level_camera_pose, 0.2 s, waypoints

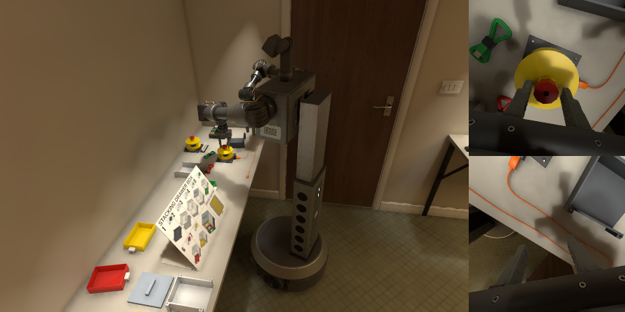R 42 924 1716, 0 100 0, -56 0 83, 60. L -145 966 1623, 0 100 0, 99 0 -11, 45. Base. Camera 1068, -4 54 84, 100 8 0
R510731679500600500444500583060 L464741656500600500599500489045 B500500500

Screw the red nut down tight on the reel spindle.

R510731679500600499444500583060 L464741656500600500599500490045
